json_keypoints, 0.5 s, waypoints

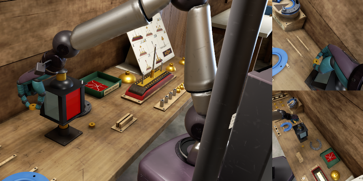R 469 323 194, 0 0 -100, 80 61 0, 9, tips 15 30 124, 15 63 125, 7 45 63, -10 43 56, -22 41 51. Camera -295 596 665, 65 -60 -46, -64 -76 8
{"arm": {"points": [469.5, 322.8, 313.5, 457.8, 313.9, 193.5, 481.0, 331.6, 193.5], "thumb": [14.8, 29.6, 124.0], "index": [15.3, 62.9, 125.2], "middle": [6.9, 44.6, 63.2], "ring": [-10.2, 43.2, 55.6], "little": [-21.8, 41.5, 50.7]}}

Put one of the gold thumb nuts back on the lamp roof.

{"arm": {"points": [536.3, 272.8, 402.6, 530.4, 264.9, 282.6, 541.4, 281.6, 282.6], "thumb": [15.9, 41.9, 121.0], "index": [16.5, 51.4, 121.3], "middle": [6.9, 44.7, 63.2], "ring": [-10.5, 42.8, 55.7], "little": [-21.2, 41.0, 51.1]}}
